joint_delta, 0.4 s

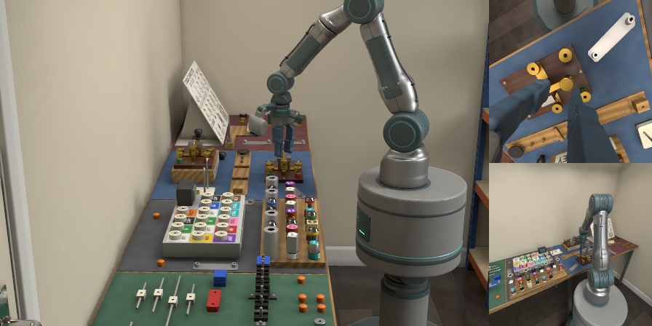R joints 31 16 124 0 40 21, 395 -221 857, 0 -1 -100, 78 62 0, 34. Torso joints 63. Base. Camera 793 2131 1626, -11 -94 -32, -99 12 -1

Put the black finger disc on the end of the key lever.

R569599329502573492511 B500500500
